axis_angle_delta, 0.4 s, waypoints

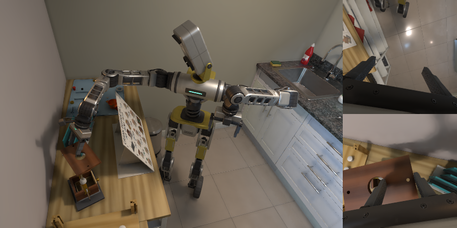R 585 -473 226, 38 -24 -89, -54 -84 0, 64. L 364 174 344, 0 0 -100, 0 100 0, 110. Base. Camera 1125 71 1047, -74 -14 -66, -26 96 8

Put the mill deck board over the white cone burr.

right position: 3.6 1.6 -4.4; rotation: -0.01 -0.05 -1.00 9.0; gripper: 5.4
left position: 0.0 0.0 0.0
base: 0.0 0.0 0.0
